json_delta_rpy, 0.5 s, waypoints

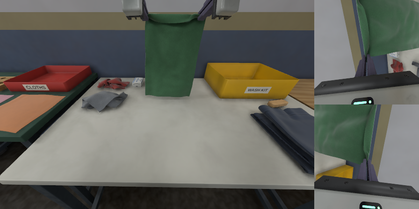R 705 -167 385, 92 8 -38, 38 0 92, 5. L 709 46 385, 92 -11 -38, -38 1 -92, 6. Base. Head 0 36. Camera 158 0 368, 81 0 -58, 0 -100 0

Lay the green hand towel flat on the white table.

{"right": {"position": {"x": 4.1, "y": -4.7, "z": -19.4}, "rotation": {"roll": 0.1, "pitch": 1.1, "yaw": -0.1}, "grip": 0.00}, "left": {"position": {"x": 3.3, "y": -2.9, "z": -19.3}, "rotation": {"roll": 0.0, "pitch": 1.0, "yaw": 0.2}, "grip": 0.06}, "head": {"pan": 0.0, "tilt": -0.1}}
